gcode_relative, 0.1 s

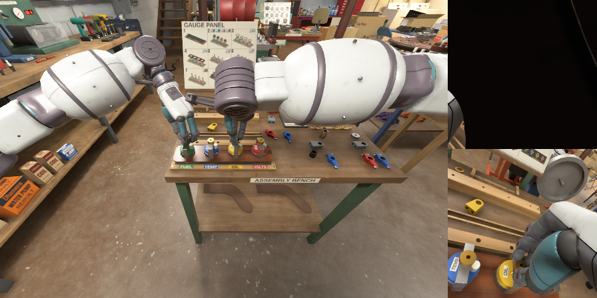R 687 -39 107, 5 0 -100, 94 -33 4, 11, tips 20 42 153, 34 73 154, 9 73 153. L 688 133 105, -2 -5 -100, 68 73 -5, 12, tips 23 -40 153, 34 -72 154, 9 -74 154. Base. Head 0 43. Camera 262 1 449, 73 0 -68, 0 -100 0

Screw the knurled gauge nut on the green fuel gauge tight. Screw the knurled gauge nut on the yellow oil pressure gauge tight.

T1 G91 G1 X-0.3 Y0.5 Z-0.8 A-0.1 B-0.1 C-2.9 S12.0
T2 G91 G1 X0.6 Y-0.3 Z0.2 A-0.1 B0.4 C-2.9 S13.0
